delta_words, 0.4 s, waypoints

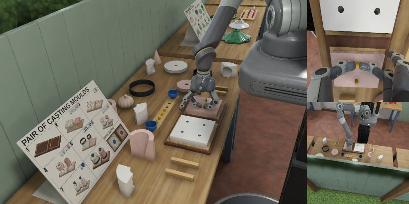R 185 754 1102, 0 100 0, -92 0 40, 7, tips 0 -18 157, 30 94 176, 0 13 160, -30 99 175. Base. Camera 1619, -4 54 84, 100 7 0

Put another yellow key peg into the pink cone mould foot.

R down 1 open 5t500497500i500500500m500503500r500500500
